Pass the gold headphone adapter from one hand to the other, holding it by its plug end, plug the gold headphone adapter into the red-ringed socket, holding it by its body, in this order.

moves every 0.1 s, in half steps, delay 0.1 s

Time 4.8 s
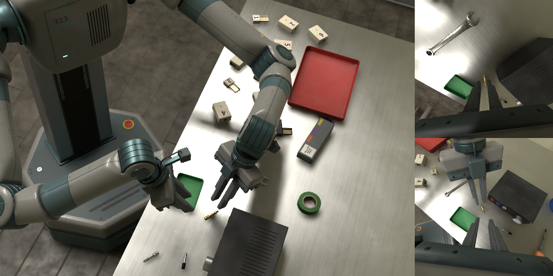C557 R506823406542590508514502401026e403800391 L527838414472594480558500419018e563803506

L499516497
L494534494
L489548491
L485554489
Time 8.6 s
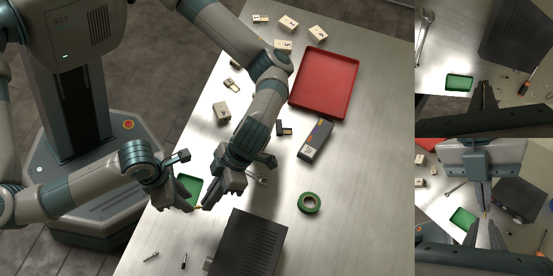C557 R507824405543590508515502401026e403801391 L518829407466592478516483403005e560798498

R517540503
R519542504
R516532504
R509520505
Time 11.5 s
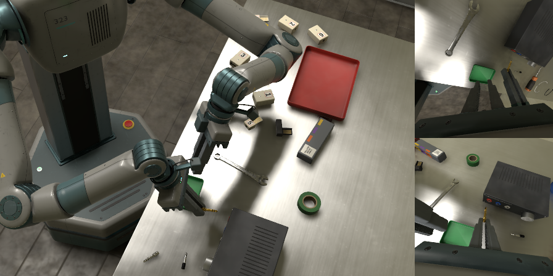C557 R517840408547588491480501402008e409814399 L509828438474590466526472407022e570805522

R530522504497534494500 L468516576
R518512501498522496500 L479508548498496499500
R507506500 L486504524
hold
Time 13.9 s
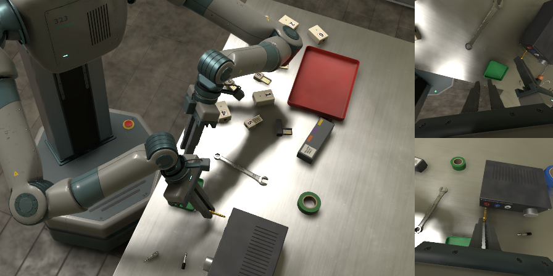C557 R521843408546587483464500407008e414817402 L505830448476590463529470409022e571808529

R512498491501500503500
R517498491
R518498492
R520498493
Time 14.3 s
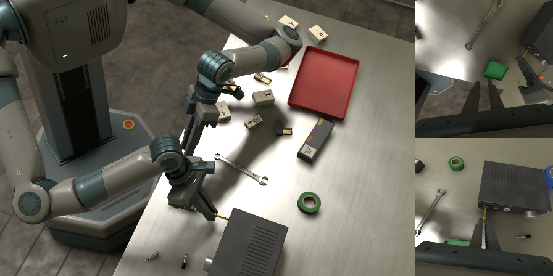C557 R525843407545588483464500407008e416815402 L505830448476590463529470409022e571808529

R518498492
R518496492
R521496491
R525496489
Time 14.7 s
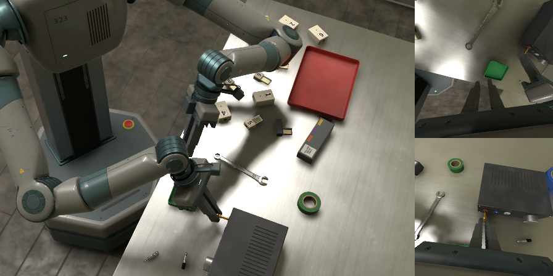C557 R527843405544588484464500407008e419814403 L504830448476590463528470409022e571808529

R525496489
R525496489 L497500501
R525496489
hold
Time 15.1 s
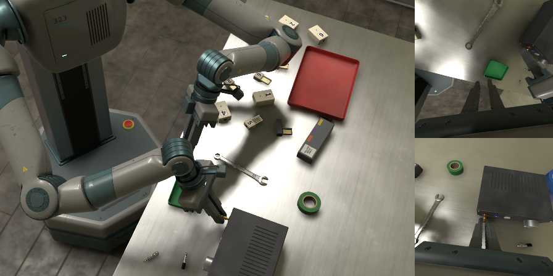C557 R530843404544588484464500407008e422813404 L504830448476590463529470409022e571808529

R510496494
hold
hold
hold
hold
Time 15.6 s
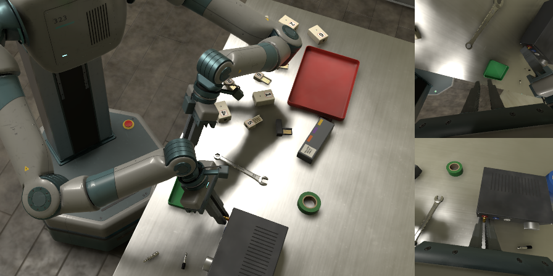C557 R531843404544588484464500407008e422812404 L504830448476590463529470409022e571808529

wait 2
R501496498
R497496498
R496496500
L499498502
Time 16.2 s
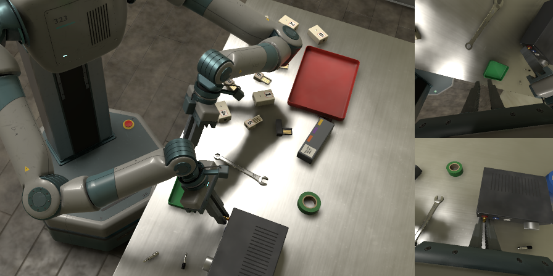C557 R531843404544588483464500407008e422813404 L505831448476590463529470409022e571808529

hold
R497496501499500497522
hold
hold
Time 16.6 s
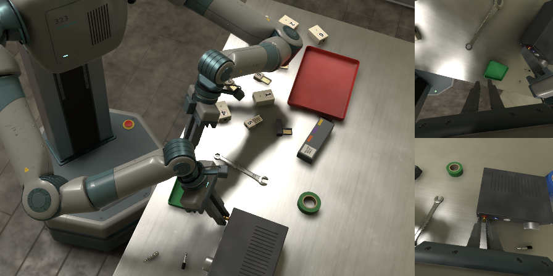C557 R531843404545588483464500407030e421813403 L505830448476590463529470409022e571808529

hold
R497500501
R492498502
R485498505
R471492511
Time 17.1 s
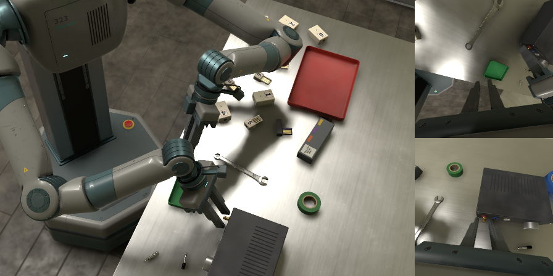C557 R530843404545587483464500407030e420813403 L505831448476590463529470409022e571808529

R458484517
R446460522
R438438524
R438422524
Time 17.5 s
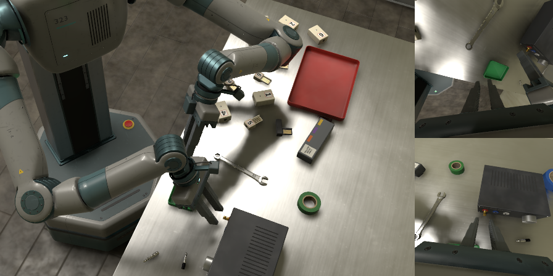C557 R524840407546587483464500407030e416813401 L505831448476590463529470409022e571808529

R441420522
R456436516
R471454511
hold
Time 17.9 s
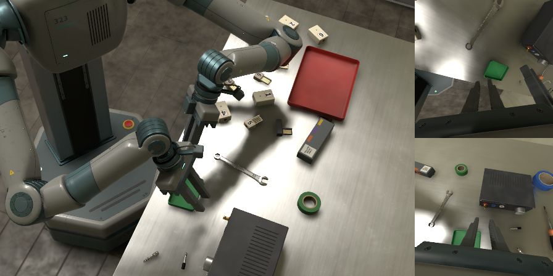C557 R515828410546587483464500407030e413809398 L505830448476590463529470409022e571808529

R492488502
hold
hold
hold
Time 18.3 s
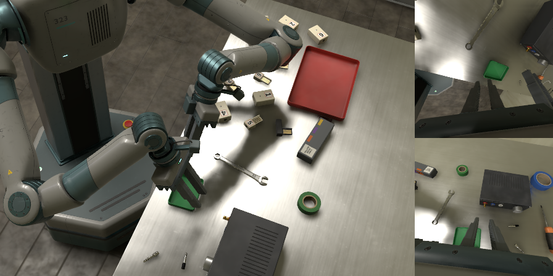C557 R514826410545587483464500407030e413808397 L505831448476590463529470409022e571808529

hold
hold
hold
L497498501
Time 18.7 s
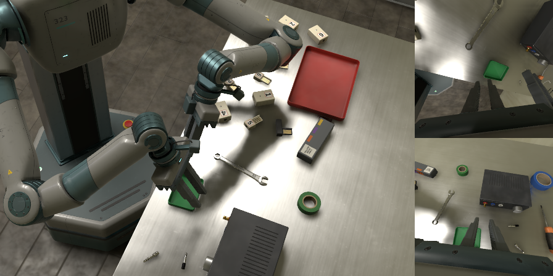C557 R514826410545587483464500407030e413808397 L505830448476590463529470409022e571808529

hold
hold
hold
hold
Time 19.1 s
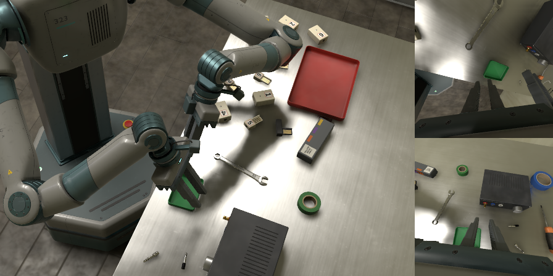C557 R514826410545587483464500407030e413808397 L505830448476590463529470409022e571808529

done
